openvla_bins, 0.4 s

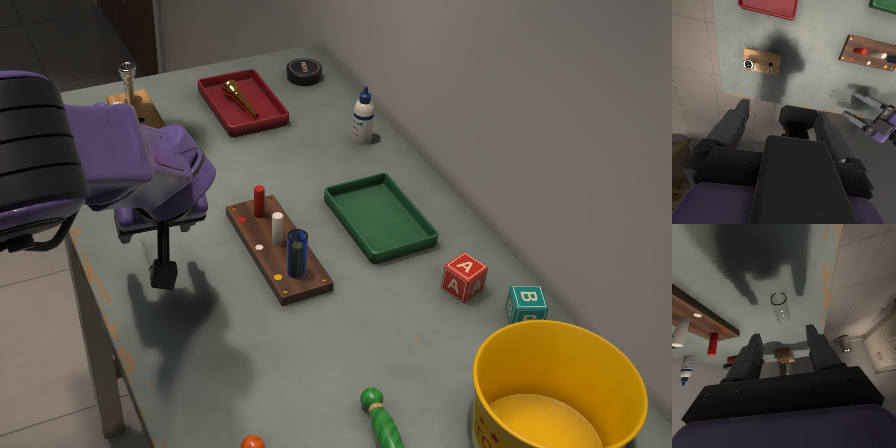R -216 0 1047, -25 24 94, -93 19 -30, 60. L -268 -314 1094, -5 77 64, 44 59 -67, 94. Camera 762, 5 -77 -64

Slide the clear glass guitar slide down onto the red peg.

126 131 134 128 127 127 163 128 128 128 128 128 128 255
